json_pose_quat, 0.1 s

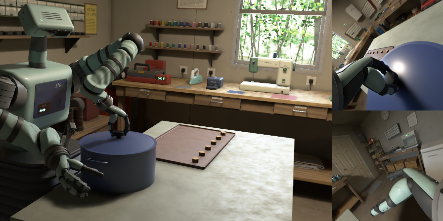R 555 -425 208, 92 18 -34, 19 -98 0, 81, tips 13 -10 103, 20 86 105, 5 88 105. L 375 41 182, 0 0 -100, -59 -81 0, 34, tips 14 -15 105, 20 -62 106, 5 -61 105. Base. Camera 979 -1097 571, -34 91 -23, 93 35 5
{"right": {"position": [0.555, -0.425, 0.208], "rotation": [0.053, -0.815, -0.078, -0.572], "gripper": 0.081, "thumb": [0.013, -0.010, 0.103], "index": [0.020, 0.086, 0.105], "middle": [0.005, 0.088, 0.105]}, "left": {"position": [0.375, 0.041, 0.182], "rotation": [0.001, 0.950, -0.311, -0.001], "gripper": 0.034, "thumb": [0.014, -0.015, 0.105], "index": [0.020, -0.062, 0.106], "middle": [0.005, -0.061, 0.105]}, "base": [0.000, 0.000, 0.000]}

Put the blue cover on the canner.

{"right": {"position": [0.555, -0.426, 0.208], "thumb": [0.013, -0.011, 0.103], "index": [0.020, 0.088, 0.105]}, "left": {"position": [0.375, 0.040, 0.181], "gripper": 0.040, "thumb": [0.014, -0.010, 0.105], "index": [0.020, -0.067, 0.106], "middle": [0.005, -0.067, 0.105]}}
